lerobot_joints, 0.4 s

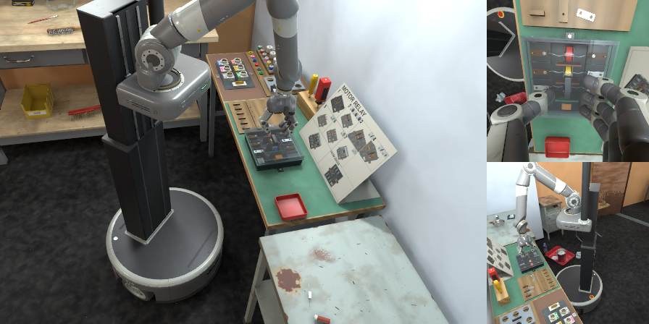R joints -21 45 23 121 -51 26 32, 391 292 128, 0 0 -100, 75 66 0, 46, tips 0 -35 176, 30 34 178, 0 34 178, -30 33 178. Torso joints 921. Base. Camera 702 -803 1081, -26 65 -72, 89 45 9
{"j1.pos": -21.1, "j2.pos": 44.6, "j3.pos": 22.7, "j4.pos": 121.0, "j5.pos": -51.5, "j6.pos": 26.4, "j7.pos": 32.1, "grip.pos": 30, "thumb_x.pos": 0.0, "thumb_y.pos": -35.4, "thumb_z.pos": 176.0, "index_x.pos": 30.3, "index_y.pos": 33.6, "index_z.pos": 178.1, "middle_x.pos": 0.0, "middle_y.pos": 33.6, "middle_z.pos": 178.1, "ring_x.pos": -30.3, "ring_y.pos": 33.5, "ring_z.pos": 178.3, "t1.pos": 920.9, "forward.pos": 0.0, "left.pos": 0.0, "turn_left.pos": 0.0}

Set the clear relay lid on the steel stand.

{"j1.pos": -24.0, "j2.pos": 48.9, "j3.pos": 18.5, "j4.pos": 119.5, "j5.pos": -53.4, "j6.pos": 22.0, "j7.pos": 35.2, "grip.pos": 21, "thumb_x.pos": 0.0, "thumb_y.pos": -28.1, "thumb_z.pos": 176.0, "index_x.pos": 30.3, "index_y.pos": 26.0, "index_z.pos": 178.1, "middle_x.pos": 0.0, "middle_y.pos": 26.0, "middle_z.pos": 178.1, "ring_x.pos": -30.3, "ring_y.pos": 24.4, "ring_z.pos": 178.3, "t1.pos": 920.9, "forward.pos": -0.1, "left.pos": 0.0, "turn_left.pos": 0.0}
